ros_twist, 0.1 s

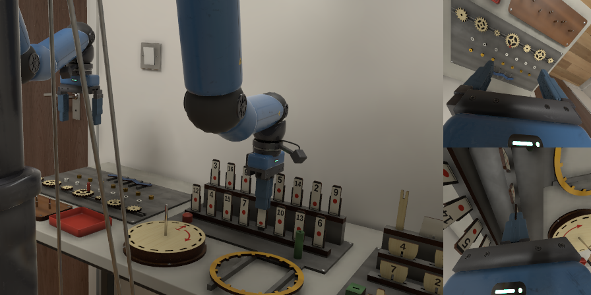R 486 -251 89, 0 0 -100, -96 26 0, 3. L 565 296 224, 0 0 -100, 0 100 0, 94. Base. Camera -555 -462 455, 93 29 -22, 31 -95 6

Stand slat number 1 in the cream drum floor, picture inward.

right_twist: {linear: {x: -0.003, y: 0.036, z: 0.116}, angular: {x: 0.00, y: 0.00, z: 0.00}}
right_gripper: {position: 0.000}
left_twist: {linear: {x: 0.000, y: 0.000, z: 0.000}, angular: {x: 0.00, y: 0.00, z: 0.00}}
left_gripper: {position: 0.094}
cmd_vel: {linear: {x: 0.000, y: 0.000}, angular: {z: 0.00}}
